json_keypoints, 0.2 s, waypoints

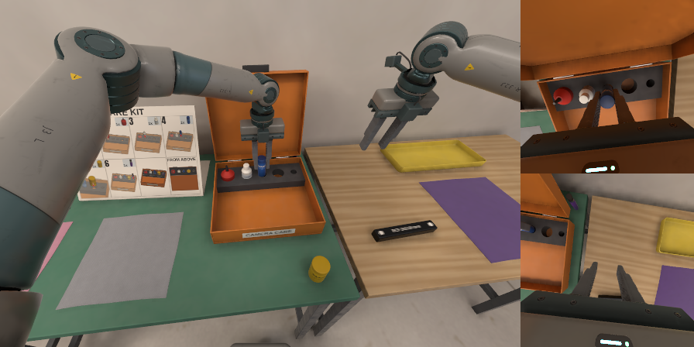R 627 -328 209, 20 2 -98, 10 -99 0, 47. L 682 -7 84, -1 0 -100, 10 -99 0, 29. Base. Head 0 44. Camera 138 -2 562, 72 0 -69, 0 -100 0
{"right": {"points": [603.8, -330.2, 326.6, 624.1, -294.9, 208.9, 630.7, -361.2, 209.1]}, "left": {"points": [682.4, -7.2, 203.8, 684.3, -31.2, 83.7, 679.2, 17.4, 83.9]}, "base": [0.0, 0.0, 0.000], "head": [-0.001, 0.760]}

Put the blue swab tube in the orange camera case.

{"right": {"points": [603.5, -330.2, 326.5, 624.0, -295.1, 208.9, 630.9, -360.4, 209.0]}, "left": {"points": [681.8, -8.1, 174.5, 684.1, -29.1, 54.4, 679.8, 13.4, 54.5]}, "base": [0.7, 0.2, 0.000], "head": [-0.003, 0.758]}
